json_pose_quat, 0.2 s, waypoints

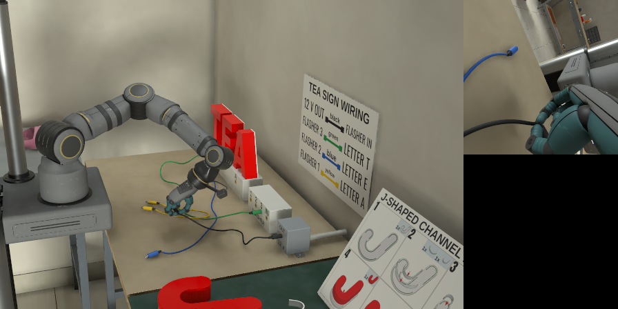R 354 -110 59, -3 33 -94, -100 -6 1, 0, tips 15 30 90, 16 45 92, 6 37 54. Base. Camera -7 -1552 839, 32 87 -37, 94 -33 2
{"arm": {"position": [0.354, -0.110, 0.059], "rotation": [0.113, -0.716, 0.677, 0.126], "gripper": 0.000, "thumb": [0.015, 0.030, 0.090], "index": [0.016, 0.045, 0.092], "middle": [0.006, 0.037, 0.054]}, "base": [0.000, 0.000, 0.000]}

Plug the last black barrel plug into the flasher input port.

{"arm": {"position": [0.386, -0.121, 0.060], "rotation": [0.138, -0.585, 0.793, 0.103], "thumb": [0.016, 0.034, 0.088], "index": [0.017, 0.041, 0.089], "middle": [0.006, 0.037, 0.053]}}
